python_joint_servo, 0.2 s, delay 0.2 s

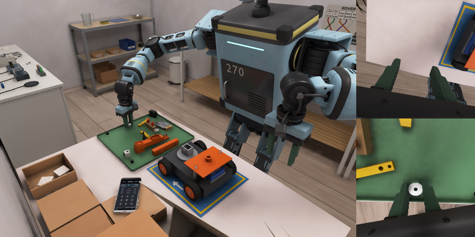R joints 73 66 -87 89 -102 66 -80, 431 -446 820, 0 1 -100, 96 27 1, 23. L joints 105 72 -89 125 92 -93 53, 364 336 1052, 0 1 -100, 2 -100 -1, 55. Torso joints 496. Base. Camera 945 579 1517, -55 -66 -51, -76 65 -2
right.servo_j([1.275, 1.143, -1.515, 1.554, -1.786, 1.147, -1.395])
right.gripper.move(0.023)
left.servo_j([1.832, 1.262, -1.545, 2.177, 1.610, -1.618, 0.932])
left.gripper.move(0.055)
torso.move(0.496)
base.move(0.000, 0.000, 0.000)

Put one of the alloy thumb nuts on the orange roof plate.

right.servo_j([1.328, 1.188, -1.487, 1.634, -1.768, 1.229, -1.444])
right.gripper.move(0.001)
left.servo_j([1.832, 1.261, -1.546, 2.176, 1.610, -1.618, 0.931])
